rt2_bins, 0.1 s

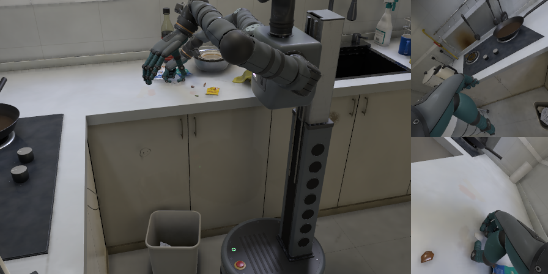R 301 -595 783, 4 0 -100, 100 -4 4, 14, tips 17 26 106, 17 67 108, 6 44 74, -10 40 66, -22 39 60. L 424 24 1077, 0 0 -100, -98 -20 0, 96, tips 15 12 123, 21 -106 124, 4 -106 125, -13 -107 122, -28 -104 102. Camera 581 1181 1543, -20 -84 -51, -97 24 0

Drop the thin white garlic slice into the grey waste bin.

0 128 128 128 128 128 128 229 128 128 128 128 127 128 128 128 128 128 128 128 128 128 128 128 128 128 128 128 128 0 128 128 128 128 128 128 128 128 128 128 128 128 128 128 128
